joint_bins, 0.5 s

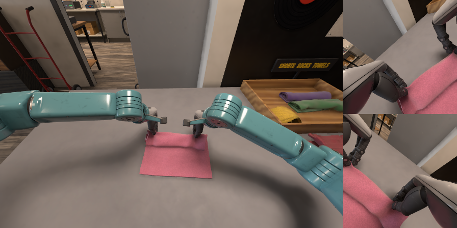R joints 66 30 -59 115 35 -95 68, 524 -99 868, -6 10 -99, 100 -4 -6, 0, tips 16 35 125, 22 50 125, 8 49 125. L joints 99 31 -98 109 52 -70 84, 539 69 869, -7 -9 -99, -100 7 6, 0, tips 16 -35 124, 22 -49 125, 3 -48 123. Torso joints 227. Base. Head 0 43. Camera 185 0 1286, 73 0 -68, 0 -100 0

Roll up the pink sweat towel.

121 143 116 151 76 160 130 0 128 129 128 128 128 128 128 126 128 124 136 120 155 54 123 160 0 128 127 128 128 129 127 128 129 128 128 128 128 128 128 128
